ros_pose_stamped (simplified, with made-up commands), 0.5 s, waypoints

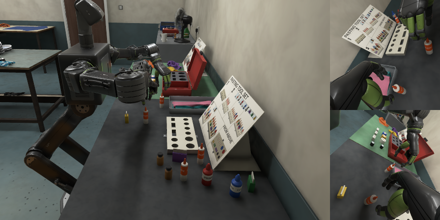R 299 -30 138, -2 0 -100, 28 96 -1, 50, tips 15 15 124, 24 79 125, 6 80 125, -10 40 66, -21 39 60. L 380 174 140, 0 0 -100, -71 71 0, 51, tips 15 -16 124, 24 -87 126, 6 -78 125, -10 -40 66, -22 -39 59. Base. Camera 372 -1128 620, 2 90 -44, 100 -1 2
right_pose: {position: {x: 0.2989, y: -0.0301, z: 0.1381}, orientation: {x: -0.140, y: -0.990, z: 0.002, w: 0.008}}
right_gripper: {position: 0.0498}
right_thumb: {thumb_x: 0.0150, thumb_y: 0.0147, thumb_z: 0.1245}
right_index: {index_x: 0.0239, index_y: 0.0794, index_z: 0.1253}
right_middle: {middle_x: 0.0059, middle_y: 0.0796, middle_z: 0.1252}
right_ring: {ring_x: -0.0098, ring_y: 0.0398, ring_z: 0.0661}
right_little: {little_x: -0.0209, little_y: 0.0394, little_z: 0.0595}
left_pose: {position: {x: 0.3800, y: 0.1744, z: 0.1396}, orientation: {x: -0.382, y: 0.924, z: -0.001, w: 0.002}}
left_gripper: {position: 0.0509}
left_thumb: {thumb_x: 0.0151, thumb_y: -0.0163, thumb_z: 0.1244}
left_index: {index_x: 0.0239, index_y: -0.0866, index_z: 0.1255}
left_middle: {middle_x: 0.0063, middle_y: -0.0779, middle_z: 0.1252}
left_ring: {ring_x: -0.0099, ring_y: -0.0399, ring_z: 0.0656}
left_little: {little_x: -0.0217, little_y: -0.0387, little_z: 0.0591}
base: {forward: 0.0000, left: 0.0000, turn_left: 0.000}

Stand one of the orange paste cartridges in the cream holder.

right_pose: {position: {x: 0.2991, y: -0.0279, z: 0.1117}, orientation: {x: -0.140, y: -0.990, z: 0.002, w: 0.008}}
right_gripper: {position: 0.0433}
right_thumb: {thumb_x: 0.0150, thumb_y: 0.0206, thumb_z: 0.1244}
right_index: {index_x: 0.0239, index_y: 0.0758, index_z: 0.1253}
right_middle: {middle_x: 0.0059, middle_y: 0.0770, middle_z: 0.1252}
right_ring: {ring_x: -0.0098, ring_y: 0.0404, ring_z: 0.0652}
right_little: {little_x: -0.0209, little_y: 0.0395, little_z: 0.0586}
left_pose: {position: {x: 0.3834, y: 0.1721, z: 0.1118}, orientation: {x: -0.382, y: 0.924, z: -0.001, w: 0.002}}
left_gripper: {position: 0.0453}
left_thumb: {thumb_x: 0.0150, thumb_y: -0.0173, thumb_z: 0.1244}
left_index: {index_x: 0.0239, index_y: -0.0771, index_z: 0.1255}
left_middle: {middle_x: 0.0063, middle_y: -0.0773, middle_z: 0.1252}
left_ring: {ring_x: -0.0099, ring_y: -0.0400, ring_z: 0.0654}
left_little: {little_x: -0.0214, little_y: -0.0385, little_z: 0.0597}
base: {forward: -0.0001, left: 0.0000, turn_left: 0.000}
